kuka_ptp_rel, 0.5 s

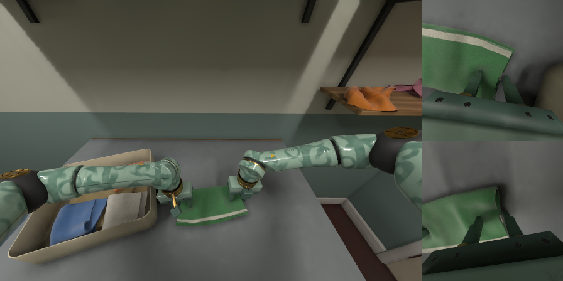R joints 94 29 -118 102 -115 65 53, 436 -106 19, -1 12 -99, 8 -99 -12, 46. L joints 73 36 -93 109 92 -87 106, 408 109 18, 1 -13 -99, -10 99 -13, 45. Torso joints 334. Base. Head 0 40. Camera 152 0 560, 77 0 -64, 0 -100 0

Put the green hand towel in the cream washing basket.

R: PTP_REL {A1 -0.23, A2 -0.44, A3 0.14, A4 -0.19, A5 -0.25, A6 0.12, A7 0.84}
R: GRIP(35.8)
L: PTP_REL {A1 0.02, A2 -0.30, A3 -0.04, A4 -0.02, A5 -0.11, A6 -0.07, A7 0.39}
L: GRIP(35.4)
